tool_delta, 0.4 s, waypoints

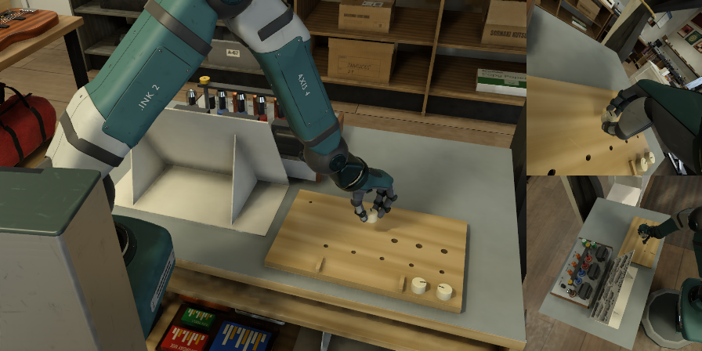R 199 680 799, 7 100 3, 89 -7 46, 18, tips 16 31 124, 24 64 125, 7 63 124. Base. Camera 767, -2 59 81, 100 3 0

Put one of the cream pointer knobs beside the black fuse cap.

R602502399500501478485t501512497i499493498m500493497
